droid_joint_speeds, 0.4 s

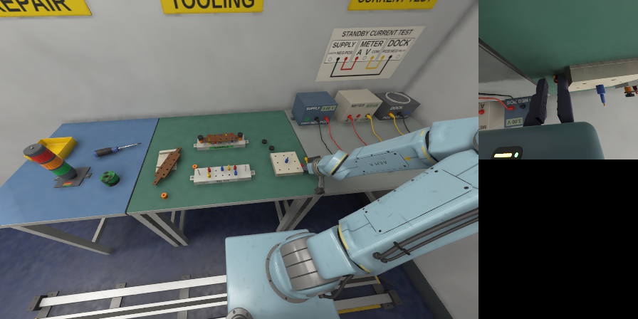R joints 83 33 58 145 16 -11 -58, 410 -157 20, 57 11 -81, -18 98 0, 16. Torso joints 352. Base. Camera 17 177 585, 64 -6 -77, -10 -100 0

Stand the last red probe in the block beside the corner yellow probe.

[-0.05, 0.03, -0.04, 0.00, 0.01, -0.04, 0.01, 0.78, 0.000, 0.000, 0.000, 0.000]
